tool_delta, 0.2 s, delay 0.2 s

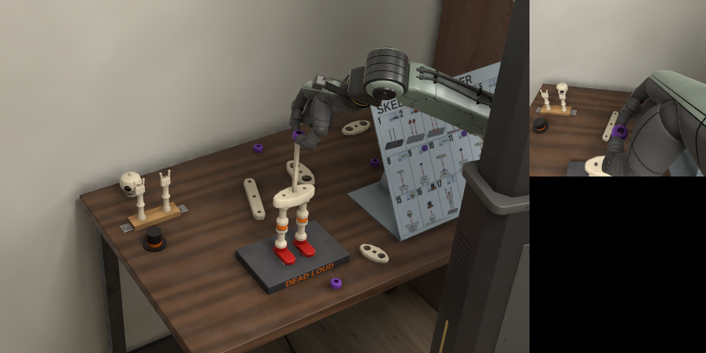R 91 920 1361, -40 91 -9, -21 0 98, 9, tips 22 36 129, 24 74 130, 8 54 77, -13 51 68. Base. Camera 1216, 2 60 80, 100 -3 0

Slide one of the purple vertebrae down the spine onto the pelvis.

R500501501500500500497t500501500i501497499m500499503r500499503 B500500500
